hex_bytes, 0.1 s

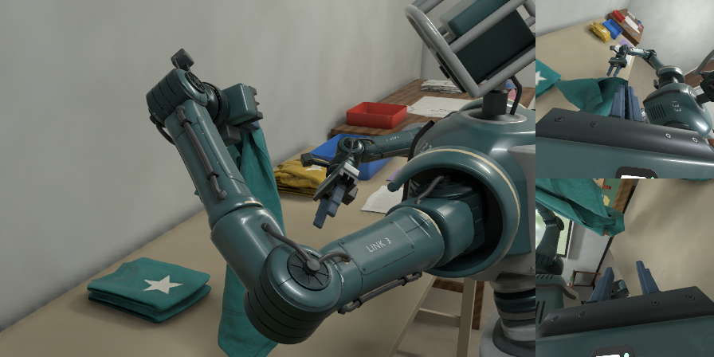R 123 499 1317, -32 42 -85, -46 71 53, 40. L -29 234 1019, 41 35 84, 88 -40 -26, 4. Base. Camera 676, 0 30 95, 100 0 0

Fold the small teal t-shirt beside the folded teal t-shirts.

8457F580A83880D88EA2C800800800800800800FD5800800800
